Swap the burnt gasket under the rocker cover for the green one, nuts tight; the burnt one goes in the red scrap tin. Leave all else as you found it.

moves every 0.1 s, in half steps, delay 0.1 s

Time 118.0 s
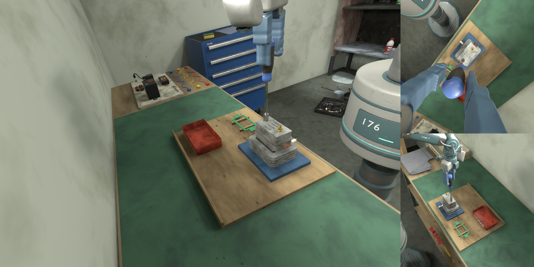C535 R533543374501600500417501445043e619444392

R493496519501620502500
R500496521501620502500
R504498522501620502500
R506498519500620500500
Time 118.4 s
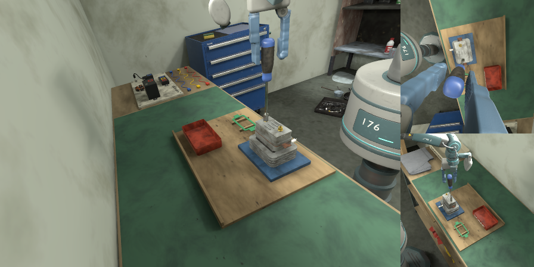C535 R532543379500600500405500531043e619444393

R511498516500618500500
R517498509502618499500
R520496503502592499500
R513496500502546499500
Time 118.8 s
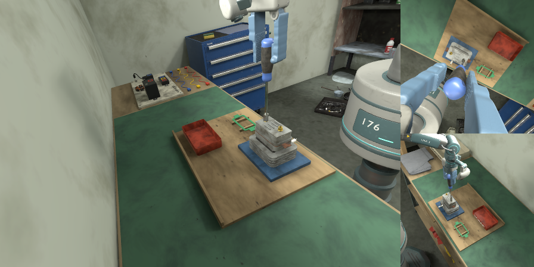C535 R534543381501600500457501590043e621443394

hold
R502498499500500500500
hold
R502498499501500502474
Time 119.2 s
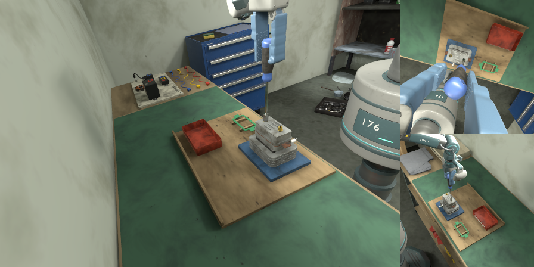C535 R534543381501600500462500593043e621443394

hold
hold
hold
hold
